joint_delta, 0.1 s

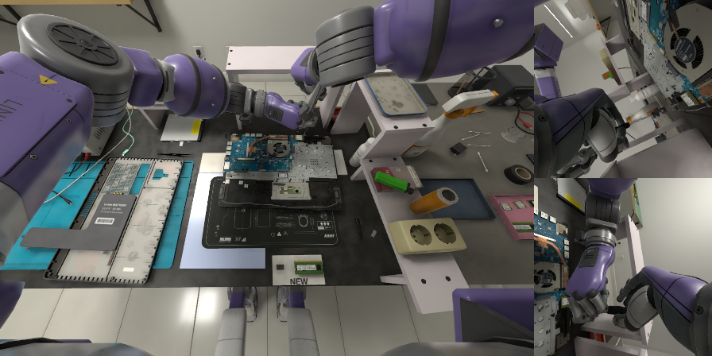R joints 144 34 -124 120 42 -66 56, 555 -120 204, 35 -47 -81, 81 59 0, 22, tips 15 28 124, 23 65 126, 6 66 125, -10 40 66. L joints 115 12 -131 62 -140 -58 143, 560 -131 142, 48 -87 -15, 87 49 -5, 0, tips 16 -39 106, 18 -56 109, 7 -45 62, -10 -43 56. Torso joints 381. Base. Head 0 63. Camera 164 0 500, 46 0 -89, 0 -100 0

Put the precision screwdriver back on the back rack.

R501610489514478710278500t499500499i500499500m500500500r500500500 L497498499494498497500501t506475480i507528476m500500500r500500500 E500500
